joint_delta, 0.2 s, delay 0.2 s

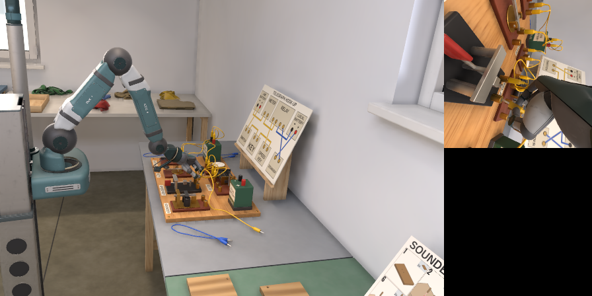R joints 0 31 131 -40 -65, 600 -26 85, 55 -55 -63, 70 72 -2, 0, tips 18 36 107, 18 56 109, 7 45 63. Torso joints 649. Base. Camera 38 -1443 755, 39 86 -33, 92 -39 7

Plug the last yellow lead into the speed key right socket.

R500508499493498500t504525483i506476481m500500500 B500500500
